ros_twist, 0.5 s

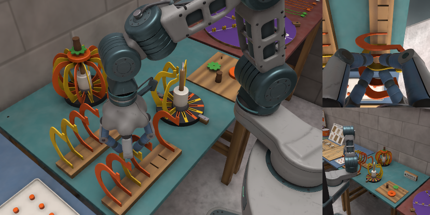R 469 104 161, 0 0 -100, -41 91 0, 22, tips 0 -21 157, 20 0 157, 0 20 157, -20 0 158. Base. Camera 249 542 748, 22 -70 -69, -95 -30 1

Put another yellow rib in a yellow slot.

twist: {linear: {x: 0.000, y: 0.000, z: 0.000}, angular: {x: 0.00, y: 0.00, z: 0.00}}
gripper: {position: 0.007}
thumb: {thumb_x: 0.000, thumb_y: 0.016, thumb_z: 0.000}
index: {index_x: -0.016, index_y: 0.000, index_z: 0.000}
middle: {middle_x: 0.000, middle_y: -0.014, middle_z: 0.000}
ring: {ring_x: 0.019, ring_y: 0.000, ring_z: 0.000}
cmd_vel: {linear: {x: 0.000, y: 0.000}, angular: {z: 0.000}}
